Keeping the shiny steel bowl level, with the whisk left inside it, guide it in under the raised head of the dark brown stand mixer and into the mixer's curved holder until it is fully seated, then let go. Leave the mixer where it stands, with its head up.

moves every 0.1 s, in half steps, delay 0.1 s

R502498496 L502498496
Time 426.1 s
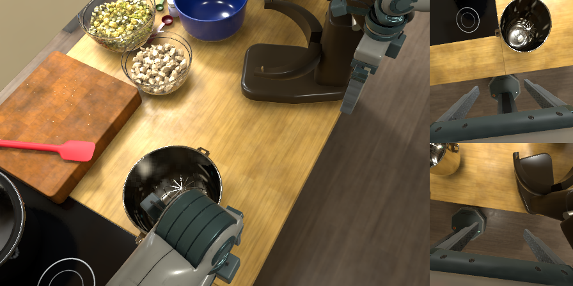C561 R568683383500600500551500586128e652624372 L489675282500600500551500586128e441619212

R501504494
R499512488500500500460
R493532479500500504460
R485556468497500510460
R467576459494500522460
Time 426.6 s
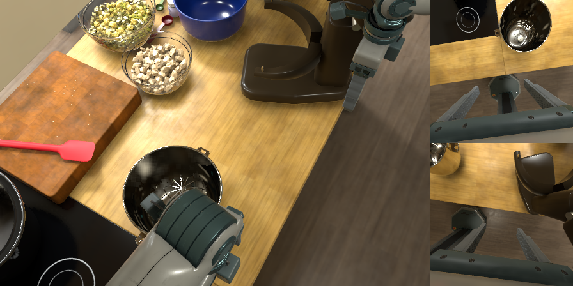C561 R567685381500600500551500586088e652625373 L489675281500600500551500586128e441619212

R442584456491500531476
R416580454488500539500
R393568454489500541500
R384550459490502533500
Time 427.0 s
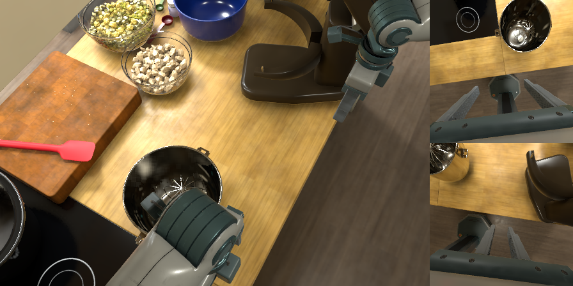C561 R559699375485599495550512586035e654633373 L489675282500600500551500586128e441619212

R388532465494506522500
R397522469496508513500e404672555 L499500497
R399516470497514505500e375678550
R396510471497520501500
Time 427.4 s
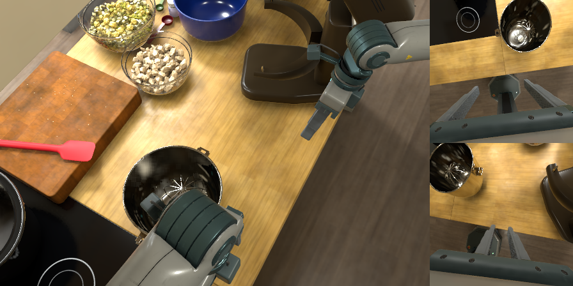C561 R541706369471595491549523584035e645654381 L489675282500600500551500586128e441619212

R389506468498526495500
R379502465499532493500
R372498462501534489500e303562519
R371496459502536487500e312510515
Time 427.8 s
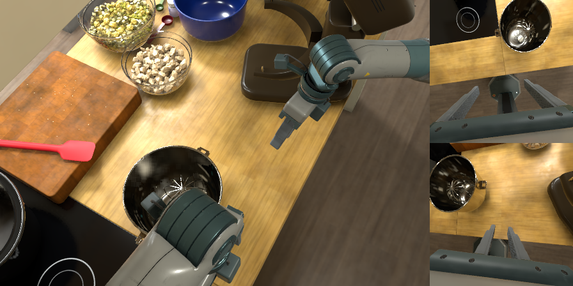C561 R523708364471595493560524576035e618678387 L489675282500600500551500586128e441619212

R373494460504536487500e327472511
R375492459504536487500e334448503
R375490459504534487500e338430494
R376490457505536485500e342420485
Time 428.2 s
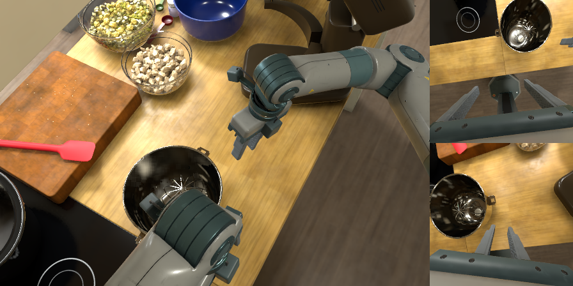C561 R501708358478598499576518562035e587677388 L489675281500600500551500586128e441619212

R376490457507536486500e346412473
R377490455507536486500e349408462
R378490454506536487500e355408451
R379492452508536488500e355424438
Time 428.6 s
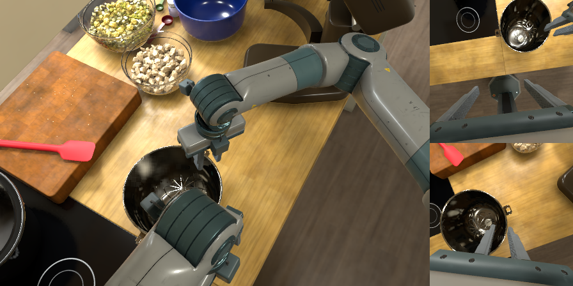C561 R480707351488599507589508545035e561663384 L489675282500600500551500586128e441619213

R379494452507536490500e357442423 Le498502499
R376496448508534493500e361444412
R381502448507532495500e372456406
R387506449506528496500
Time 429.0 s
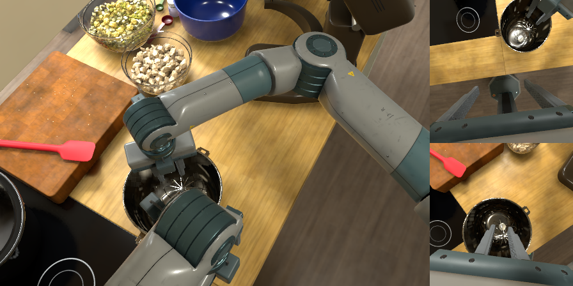C561 R462706344496599512596500528035e537651372 L489675282500600500551500586128e441618213

R401512452505520498500
R418518458503512499500
R438522467
R461522479
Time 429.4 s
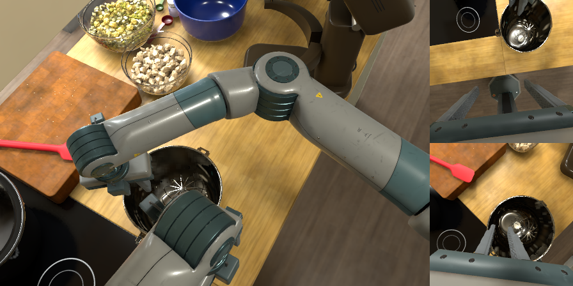C561 R442707335502599516599496512035e519647357 L488675281500600500551500586128e441619213

R478518487
hold
hold
hold
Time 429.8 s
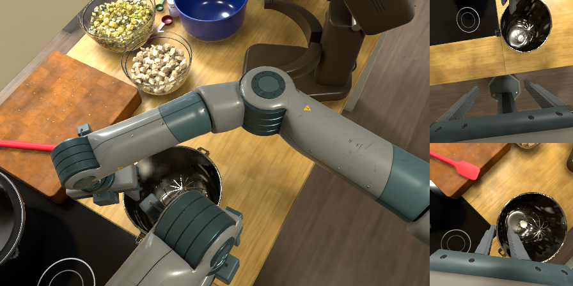C561 R437710332502599516599496512035e515649352 L489675281500600500551500586128e441619213

hold
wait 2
R505496498
hold
hold
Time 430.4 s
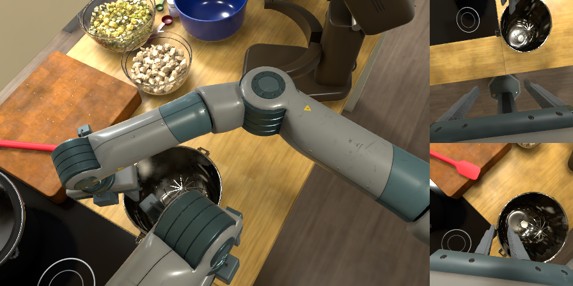C561 R437710332502599516599496512035e515649352 L489675281500600500551500586128e441619212

hold
hold
R501510498500498500500
R499526502500496500500
R497558505500492500500
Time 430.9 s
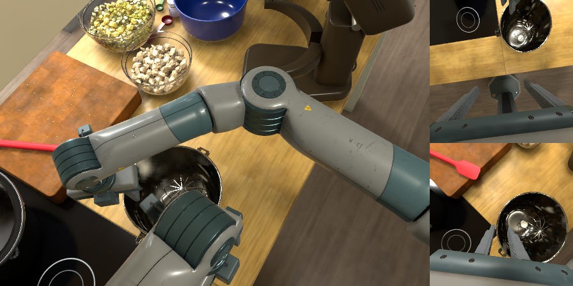C561 R437711332502599516599496513035e515649352 L489675281500600500551500586128e441619213

R496582507500492500500
R497596510
R499590511
R502570510
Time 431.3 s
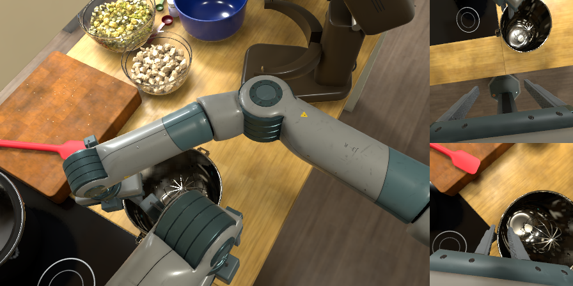C561 R436724334502599516599496516035e515655352 L489675281500600500551500586128e441619213

R504548506
R503524504
hold
hold
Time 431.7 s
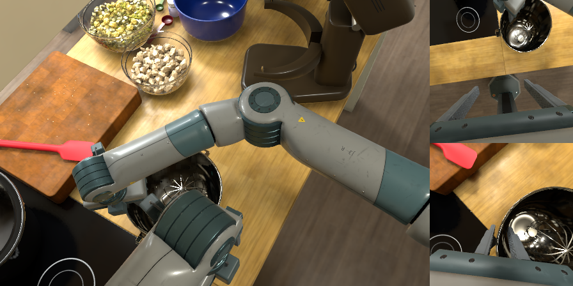C561 R436733335501599516599496516035e515661352 L489675281500600500551500586128e441619213

hold
R503498499500500500465
hold
hold
hold
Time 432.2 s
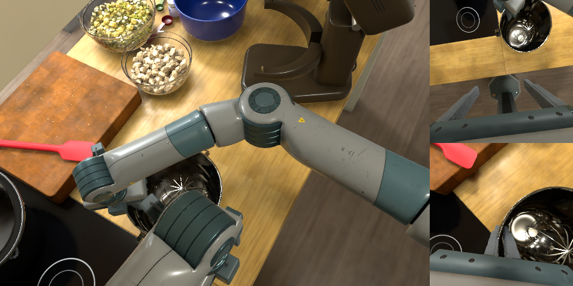C561 R436733335501599516599496516012e515661352 L489675281500600500551500586128e441619212

R504492497
R504484497
R504464497
R503438499
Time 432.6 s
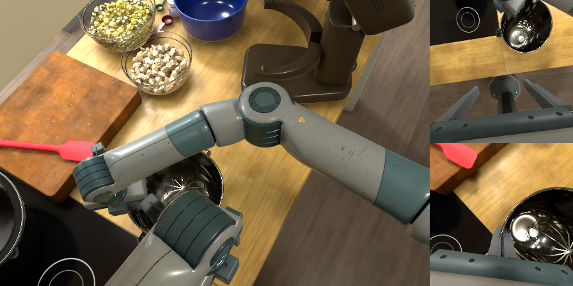C561 R436733335501599516599496517003e516661353 L488675281500600500551500586128e441619213

R505408498
R504380495
R503372495
R504382495
